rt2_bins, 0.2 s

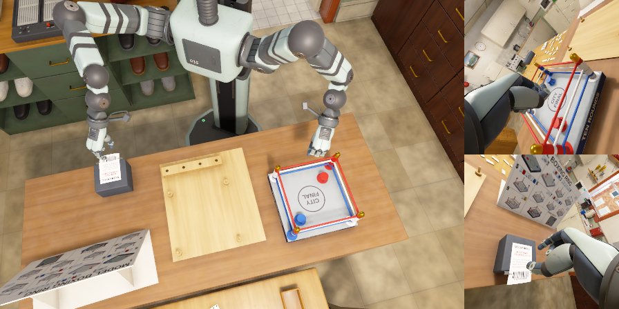R 562 -167 194, 0 1 -100, 100 0 0, 19, tips 13 17 105, 13 61 105, 5 36 62, -8 34 55. L 298 487 176, 18 3 -98, -98 -12 -19, 0, tips 29 -55 85, 17 -35 53, 4 -33 54, -9 -31 50. Base. Camera 790 398 1137, -37 -16 -92, -38 93 -1

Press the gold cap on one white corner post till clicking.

0 128 128 128 128 128 128 196 128 128 128 128 128 128 128 128 128 128 128 128 143 108 126 127 128 101 255 128 128 128 128 128 128 128 128 128 128 128 128 128 128 128
